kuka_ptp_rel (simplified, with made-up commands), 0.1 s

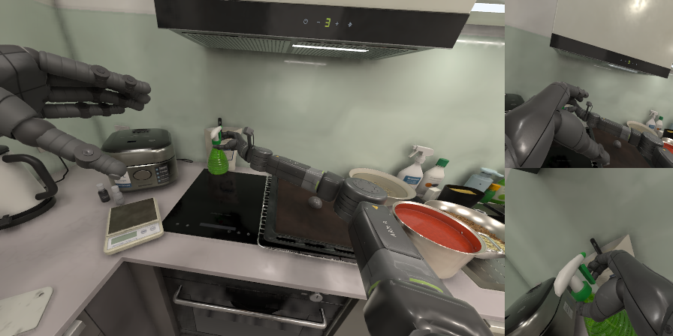R joints 94 55 -84 76 7 -15 148, 757 -334 213, 74 64 -23, 68 -68 29, 46, tips 14 17 124, 23 80 125, 7 75 124, -10 43 57, -22 42 52. L joints 79 6 -15 121 66 -81 68, 369 -52 400, -15 -90 -40, -80 35 -49, 96, tips 15 12 123, 21 -106 124, 4 -106 125, -13 -107 122, -28 -104 102. Torso joints 203. Camera 141 -55 452, 71 -53 -47, -57 -82 8

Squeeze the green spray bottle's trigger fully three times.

R: GRIP(31.1)
